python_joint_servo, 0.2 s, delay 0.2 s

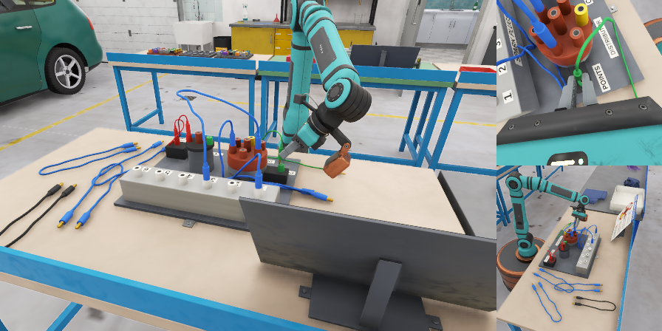R joints -22 -1 112 -34 90 -55, 567 69 95, -7 -64 -77, -99 11 0, 11. Base. Camera 1303 220 485, -81 -29 -50, -34 94 0
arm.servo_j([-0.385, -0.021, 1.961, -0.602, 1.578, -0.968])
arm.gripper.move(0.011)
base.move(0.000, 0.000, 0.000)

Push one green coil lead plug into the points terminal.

arm.servo_j([-0.381, 0.010, 1.929, -0.573, 1.654, -1.040])
arm.gripper.move(0.000)
